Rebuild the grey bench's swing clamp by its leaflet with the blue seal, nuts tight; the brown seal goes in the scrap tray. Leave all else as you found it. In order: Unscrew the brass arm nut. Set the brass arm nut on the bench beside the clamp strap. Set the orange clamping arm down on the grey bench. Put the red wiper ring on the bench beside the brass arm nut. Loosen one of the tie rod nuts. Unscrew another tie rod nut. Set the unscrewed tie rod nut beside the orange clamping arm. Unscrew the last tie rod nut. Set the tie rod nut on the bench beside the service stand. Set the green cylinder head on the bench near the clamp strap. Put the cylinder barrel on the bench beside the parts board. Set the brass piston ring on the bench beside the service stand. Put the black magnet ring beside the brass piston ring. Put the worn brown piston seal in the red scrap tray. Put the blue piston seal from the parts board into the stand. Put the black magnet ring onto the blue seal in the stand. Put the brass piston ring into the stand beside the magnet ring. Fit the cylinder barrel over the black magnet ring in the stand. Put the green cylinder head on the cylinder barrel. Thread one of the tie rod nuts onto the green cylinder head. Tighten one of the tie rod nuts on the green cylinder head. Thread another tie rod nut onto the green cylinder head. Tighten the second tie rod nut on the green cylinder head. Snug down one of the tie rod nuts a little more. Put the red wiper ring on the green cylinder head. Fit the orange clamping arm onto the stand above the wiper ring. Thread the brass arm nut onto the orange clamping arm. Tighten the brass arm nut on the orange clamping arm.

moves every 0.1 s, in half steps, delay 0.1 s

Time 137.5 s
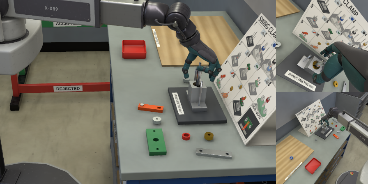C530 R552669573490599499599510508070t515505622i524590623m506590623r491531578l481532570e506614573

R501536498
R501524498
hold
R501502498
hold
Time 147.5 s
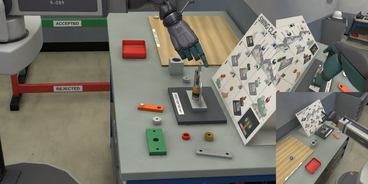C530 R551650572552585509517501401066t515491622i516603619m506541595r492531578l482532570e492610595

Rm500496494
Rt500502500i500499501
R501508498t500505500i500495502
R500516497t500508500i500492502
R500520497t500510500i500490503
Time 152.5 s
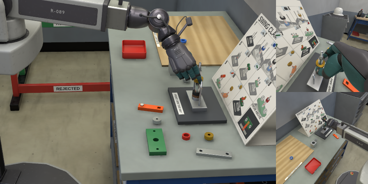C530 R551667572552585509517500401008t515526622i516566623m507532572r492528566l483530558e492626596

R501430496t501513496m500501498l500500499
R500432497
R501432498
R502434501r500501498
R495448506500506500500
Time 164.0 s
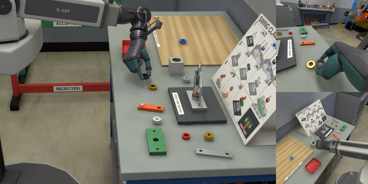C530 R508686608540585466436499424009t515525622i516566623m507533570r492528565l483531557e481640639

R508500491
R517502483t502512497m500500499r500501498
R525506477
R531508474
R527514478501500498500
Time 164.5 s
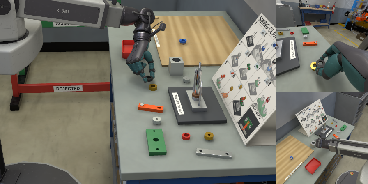C530 R512687604540585466435499424009t516525622i516566623m507533570r493529564l483531557e484640637

R516520485
R507520492
R503514497
R501506498
R501502498
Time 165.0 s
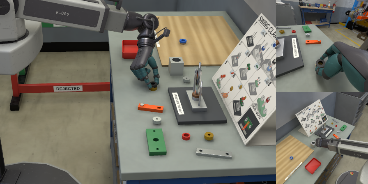C530 R515691602540585466435500424009t516526622i516566623m507533570r493529564l483531557e487644634

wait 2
Rt501509498i501493499
Rt500503500i500498500r500500499l501500500
Rt500499500i500499500r500500501l500500501
R501498498i500500499r499500500l500500501
R501490498t500499500i500500499r500500499l500500501
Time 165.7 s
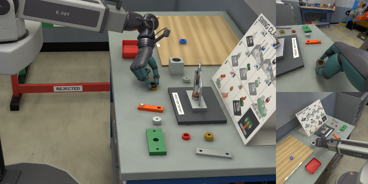C530 R515692602540585466435500424010t516525622i516567623m507533570r493529564l483531557e487644634

R500478497t500499500i500501500r500500499l500500499
R501464496t500497500i500503501
R504452495500498500500t500495500i500506501m500500504r500500503l500500503
R515434486500490500500t500496500i500506500m500501507r499499505l500500505
R526420475498482499500m499502512r499501509l500501510
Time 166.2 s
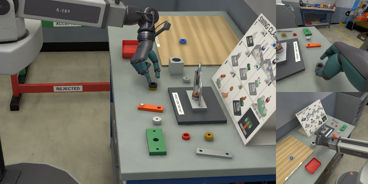C530 R515683601541585467436500423015t515521622i516571623m507533570r493529565l483531557e487637634

R544420458498470499500i500503500m500502507l500501506
R557430446500460500500r500501505
R563436438498454499500m500501503r500501503l500500505
R567438437498452499500r500501503
R567438437498452499500m499502506l500501502
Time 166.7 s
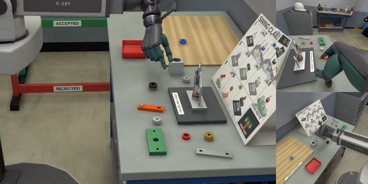C530 R528663591549585481462501407021t515519622i516576623m507535581r492529575l482531566e487621622

R567438437498452499500m500501503r499501502l500501502
R565442440497454497500m500501503l500501502
R561450444498458496500m500500502
R549472455500466497500
R534496466500476497500
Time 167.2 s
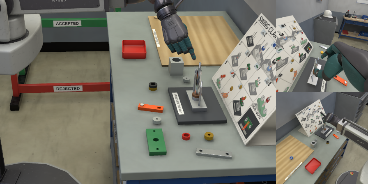C530 R547646575552585504508500400022t515519622i516576623m506536586r491531578l482532570e491607599

R520516480500486497500
R509526492
R504518498
hold
hold
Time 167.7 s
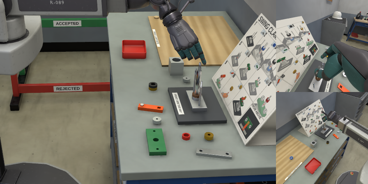C530 R551650571552585509517500401022t515519622i516576623m506536587r491531578l482532570e492610595

hold
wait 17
R501514498
R503530500
R503546500
R501562498
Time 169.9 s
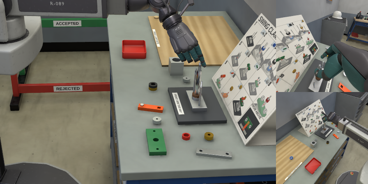C530 R551654572552585509517500401022t515519622i516576623m506536587r491531578l482532570e492615595

R501568498
R500568500
R500568500
R501568498
R501560498
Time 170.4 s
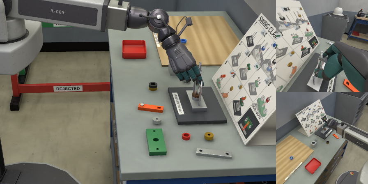C530 R551673572553585509517500401022t515519622i516576623m506536587r491531578l482532570e492631595

R500550497
R498538499i499500500
R500524500
R501510498
R501502498
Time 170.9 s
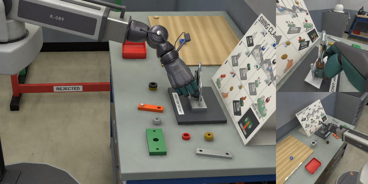C530 R551684572553585509517500401022t515519622i515576623m506536587r491531578l482532570e493638595

hold
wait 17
Rt499502500i500491499
Rt500505500i501488499
Rt500508500
Rt500510500i500497500
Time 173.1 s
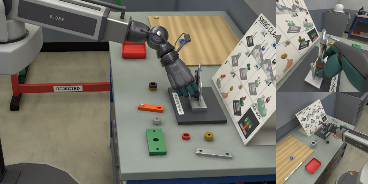C530 R551684572552585509516500401015t515522622i515567623m506536587r491531578l482532570e493638595

Rt500500499i500503500
Rt500504498i500497499m500500498r500500498
Rt500508497i501492498m500498496r501499496l501500497
Rt501511497i502490498m500498496l502499496
Rm500498496r500499496
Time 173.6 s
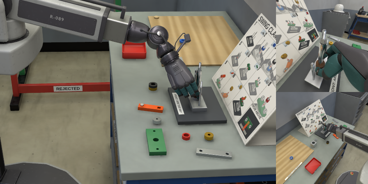C530 R551684572552585509516500401011t515524621i516565622m506535584r492531576l483532567e493638595

Rt501511498i501492499m500498496r500499496l501499496
Rm500498496r500499496l501499496
R501492498i500491498m500499496r500499496
R501482498t501511497i501491498m501499496r500499496l501500496
R501474498m501499496r500499496
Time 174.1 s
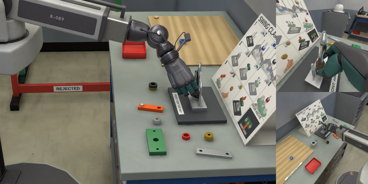C530 R551682572552585509516500401009t515525622i515565622m507533578r492529571l484530562e493636595

R501466498m500499496r500499496l500500497
R501452498m500499496r500499496l500500498
R501440498
R501434498m500500497r500500497l500501498
R501434498
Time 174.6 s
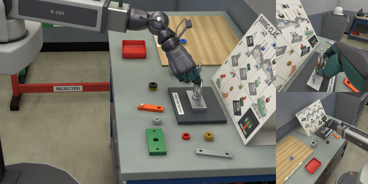C530 R551667572552585509516500401009t515525622i516565622m507532573r492528566l483530558e492625595

R503434497
R503432497m500501498r500501498
R501432498
R500434500
R499442507499498502500
